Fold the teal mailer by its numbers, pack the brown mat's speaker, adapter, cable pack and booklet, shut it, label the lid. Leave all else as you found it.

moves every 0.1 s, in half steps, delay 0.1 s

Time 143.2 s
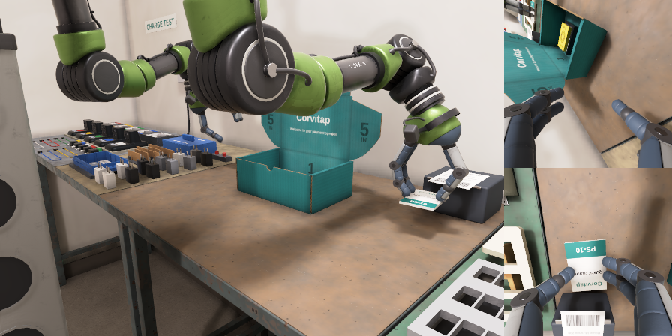C516 R579558403500600500428500569039t500472645i512529646m488529646e498504362 L484543509566571474434571526069t500544645i512457647m488457646e417505444

R499496499
hold
hold
R487456510
R472418526
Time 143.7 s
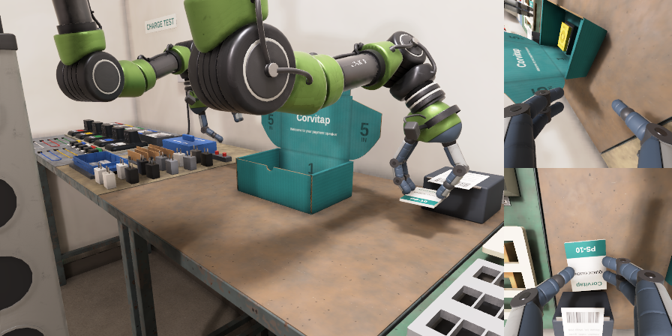C516 R578556403500600500428500569039t500472645i512529646m488529646e498504362 L484543509566571474434571526069t500544645i512457647m488457646e417505444

R445416560500502500500
R417442589
R396474611500504500500
R388488622
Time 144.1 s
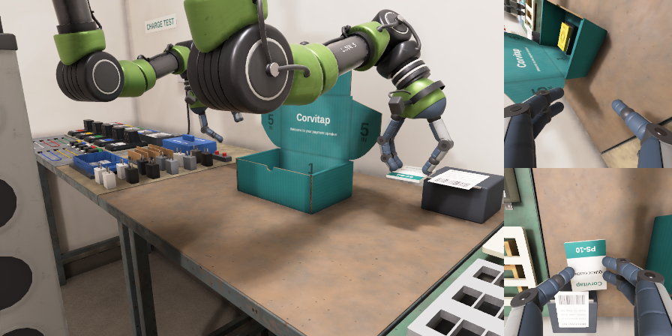C516 R570546413500600500428500570039t500472645i512529646m488529646e497503365 L484543509566571474434571526069t500544645i512457647m488457646e417505444

R382496625504504499500
R382498625508504497500
R381500624518506495500
R382500622527506492500
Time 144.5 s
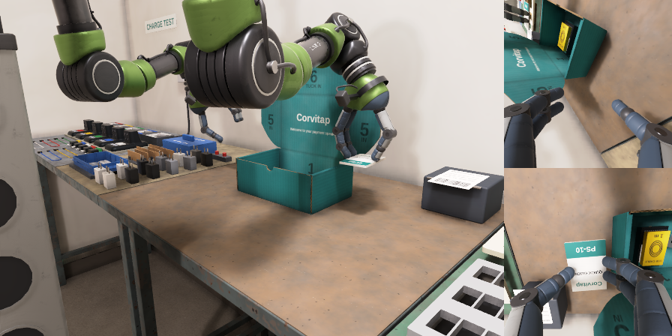C516 R553546432502600502430500571039t500472645i512529646m488529646e495503371 L484543509566571474434571526069t500544645i512457647m488457646e417505444

R382506622527504495500
R389520615518504498500
R415560591497502506500
R446598562476502510500
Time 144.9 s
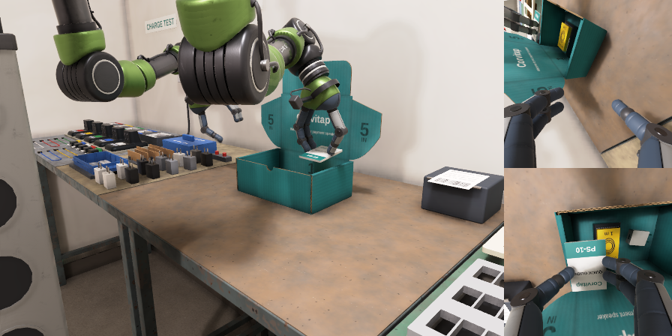C516 R535547452505599513431494572039t500472645i512529646m488529646e493501377 L484543509566571474434571526069t500544645i512457647m488457646e417505444

R472602532472500512500
R488580513
R496546501492500503500
hold
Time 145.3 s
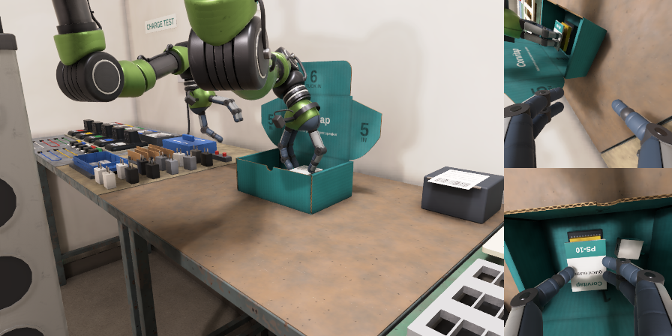C516 R530562458500600500432500573039t500472645i512529646m488529646e494497387 L484543509566571474434571526069t500544645i512457647m488457646e417505444

Rt500506499i500495499m500496499
Rt500497500i500503500m500503500
Rt500490501i500509500m500509500
Rt500488501i500510500m500510500
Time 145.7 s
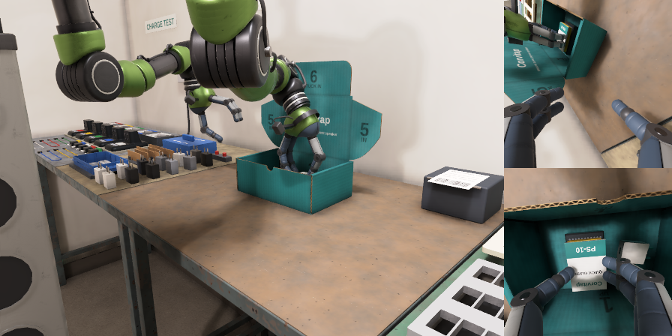C516 R530563457500600500432500573040t500472645i512529646m488529646e494497387 L483543509566571474434571526069t500544645i512457647m488457646e417505444

Ri500510500
Rt500496500i500504500
Rm500501500
hold
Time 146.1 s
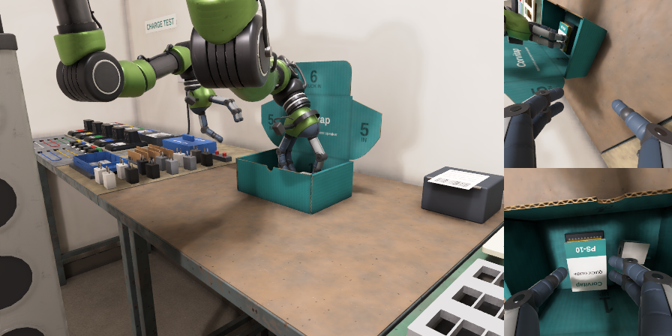C516 R530563457500600500432500573060t500461646i512539646m488538646e494497387 L484543509566571474434571526069t500544645i512457647m488457646e417505444

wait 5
R501498496
hold
hold
hold
hold
R500472497504500499500 L513490501500494494500t500507500i500493500m500493500
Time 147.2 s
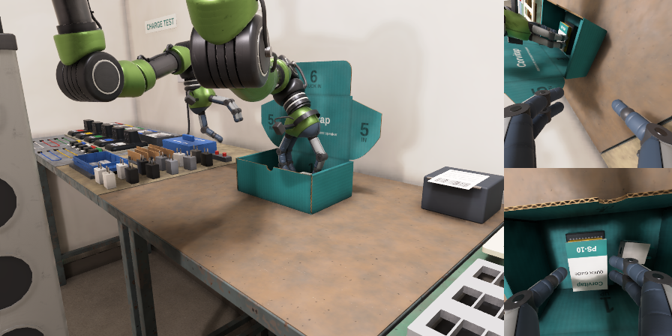C516 R530563457500600500432500573060t500461646i512539646m488538646e494497387 L484543509566571474434571526069t500544645i512457647m488457646e417505444

R499444496510502498500 L524484504503486486500t500516500i500484500m500484500
R500420494531514499500 L534480505504468467500t500520500i500480500m500480500
R504412487551526502500t500496500i500504500m500504500 L537480505505450452500
R517416477564538506500t500487500i500512500m500513500 L538480504506436439500
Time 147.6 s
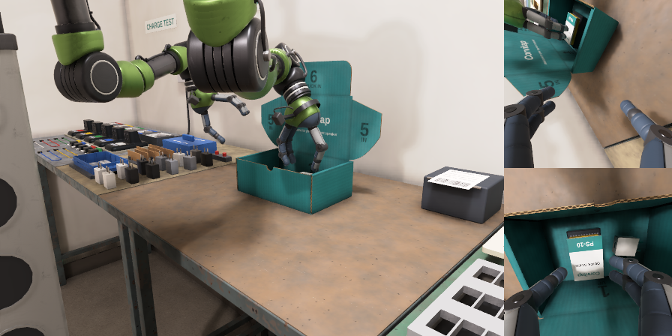C516 R531554457501599512436491576061t500460646i512539646m488538646e493500381 L488541510577562484441579519106t500562646i512439647m488439647e415505440

R529422467567544509500t500479500i500520500m500521500 L537478502506428433500t500503500
R544436457571550510500t500478500i500522500m500522500 L538478504506424431500
R554450449577552510500 L540478505504424429500i500499500m500499500
R561460445581552508500m500508500 L541480506504424429500
